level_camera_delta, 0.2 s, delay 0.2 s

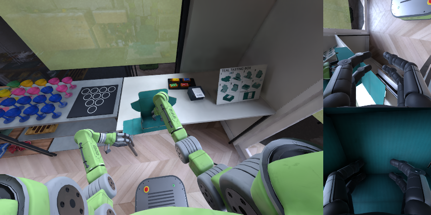R -14 716 477, -4 98 17, -98 -1 -18, 60, tips 18 -38 146, 18 38 146, -18 38 147, -18 -38 146. L -238 733 284, 75 64 15, -63 77 -13, 26, tips 18 21 146, 18 -20 146, -18 -21 147, -18 21 147. Base. Head -7 52. Camera 1497, 0 78 62, 100 0 0

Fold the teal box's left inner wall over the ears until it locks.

R501518496500500499517t500497501i500514502m500500500r500500500 L496501515500501500501t500499500i500500500m500500500r500501500 B500500500 E500500
